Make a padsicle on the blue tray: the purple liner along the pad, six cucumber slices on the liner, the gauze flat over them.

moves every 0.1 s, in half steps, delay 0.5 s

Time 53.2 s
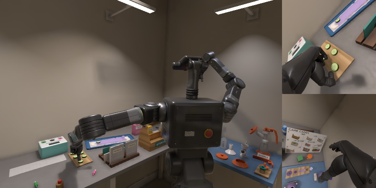C507 R628509587500600500487500599096t515488623i521606624m504606625r487607622l472604602e673515526 L404639484500600502537502407028t516483607i516424608m506456574r490459566l478461559e451556404

L505528504
L504522501
L502514501
L502504501
hold
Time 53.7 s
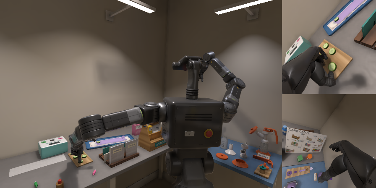C507 R628509587500600500487500599096t515488623i521606624m504606625r487607622l472604602e673515526 L405644484500600502537501407028t516483607i516424608m506456574r490459566l478461559e450558405

hold
L502500501t501497500i500503500
Lt501495500i500505500
L502498501
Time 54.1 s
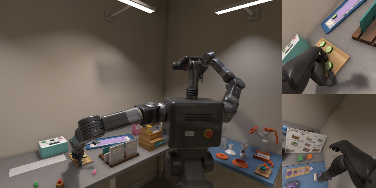C507 R628509587500600500487500599096t515488623i521606624m504606625r487607622l472604602e673515526 L405648484500600502537502407027t516483607i516424608m506456574r490459566l478461559e450559406

Li501505500
Lt500498500i500504500
L501498502
Lt500502500i500502500
Lt500500499i500503499m500500498r500500499l501500499
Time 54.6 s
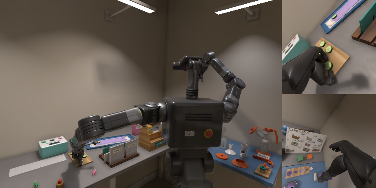C507 R628509587500600500487500599096t515488623i521606624m504606625r487607622l472604602e673515526 L405648484500600502537502407021t516479606i517428608m506456574r490459566l478461559e450559406

Lm500500497r500500497l501500498
Lt500499500m500500497l500500497
Lt500499500i500502500m500500497
Lr500500498
L502492501t500499500
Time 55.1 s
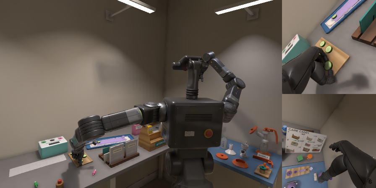C507 R628509587500600500487500599096t515488623i521606624m504606625r487607622l472604602e673515526 L405648484500600502537502407018t516477606i517432608m506456574r490459566l478461559e450559406

L502484501t500498500i500502500
L502472501
L501466502r500499500
L502468501
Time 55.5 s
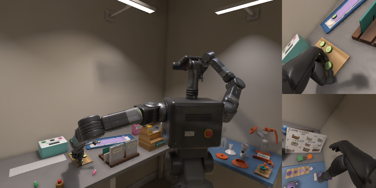C507 R628509587500600500487500599096t515488623i521606624m504606625r487607622l472604602e673515526 L405648484500600502537502407017t516477606i517434607m506456570r490460563l478460557e450559406

L501474502l501500500
L502484501m500500501r500500501
Ll501500501
Lm500500502r500501502
